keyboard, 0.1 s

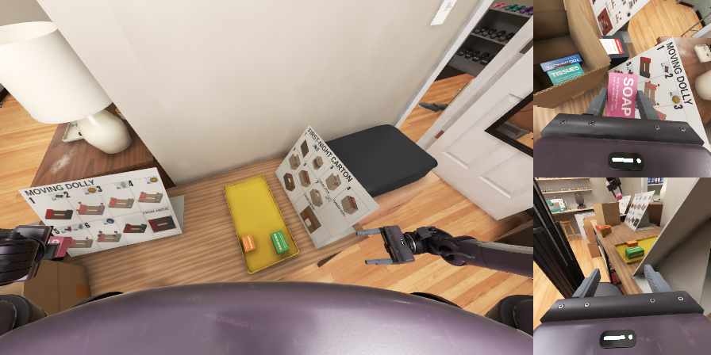R 328 619 160, -98 21 -3, -3 0 100, 80. L -586 477 124, -65 70 29, 5 -34 94, 52. Base. Head 0 54. Camera 751, 0 81 59, 100 0 0

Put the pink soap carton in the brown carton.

R> w1 L> a23 r5 s16 q4 l2 x3
